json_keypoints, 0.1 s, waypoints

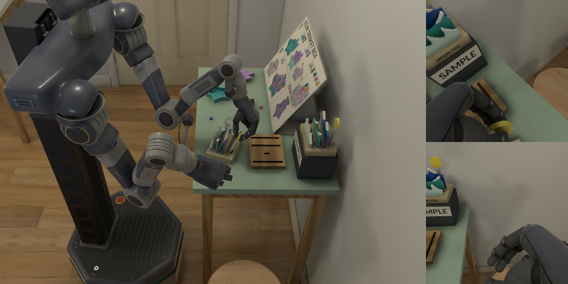R 440 -197 192, 13 52 -84, 96 -27 -2, 13, tips 15 33 125, 23 61 125, 7 61 125, -10 40 66, -22 39 60. L 487 23 131, -29 -26 -92, -95 14 26, 2, tips 15 -38 124, 24 -55 126, 6 -55 125, -10 -42 56, -22 -42 51. Base. Camera 513 -965 1103, -8 70 -71, 99 13 1
{"right": {"points": [425.2, -259.5, 293.0, 424.4, -192.3, 192.2, 456.5, -201.2, 191.5], "thumb": [14.8, 32.5, 124.8], "index": [23.3, 61.1, 125.4], "middle": [6.6, 60.5, 125.3], "ring": [-9.8, 40.4, 65.9], "little": [-21.6, 38.8, 59.6]}, "left": {"points": [522.1, 54.5, 241.6, 476.5, 24.8, 134.1, 497.5, 21.7, 128.4], "thumb": [15.2, -38.1, 124.1], "index": [23.6, -54.7, 125.5], "middle": [5.8, -55.4, 124.9], "ring": [-9.7, -42.3, 56.0], "little": [-21.8, -41.6, 51.0]}, "base": [0.0, 0.0, 0.000]}

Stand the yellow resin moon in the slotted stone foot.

{"right": {"points": [425.0, -260.2, 292.4, 424.1, -192.6, 191.8, 457.1, -201.8, 191.2], "thumb": [14.8, 32.7, 124.8], "index": [23.2, 61.4, 125.9], "ring": [-9.9, 39.6, 65.1], "little": [-21.4, 38.9, 59.7]}, "left": {"points": [519.6, 52.3, 236.6, 476.9, 23.4, 127.8, 496.1, 21.0, 122.7], "thumb": [18.0, -59.3, 115.2], "index": [20.8, -43.6, 120.9], "middle": [5.6, -45.7, 120.2], "ring": [-9.9, -41.4, 56.9], "little": [-21.5, -41.7, 50.9]}, "base": [0.4, 0.0, -0.001]}
